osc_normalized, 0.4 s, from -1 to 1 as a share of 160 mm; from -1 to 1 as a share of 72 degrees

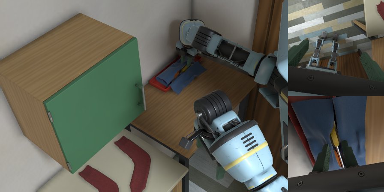R 137 -842 69, 5 -11 -99, -49 86 -12, 26. L 431 -31 414, -1 0 -100, 0 -100 0, 110. Base. Camera 747 514 1266, -19 -70 -69, -94 34 -8

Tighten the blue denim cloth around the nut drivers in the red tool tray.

[0.016, 0.204, 0.162, 0.006, 0.007, 0.000, 0.52, 0.000, 0.000, 0.000, 0.000, 0.000, 0.000, -1.00, 0.000, 0.000, 0.000]
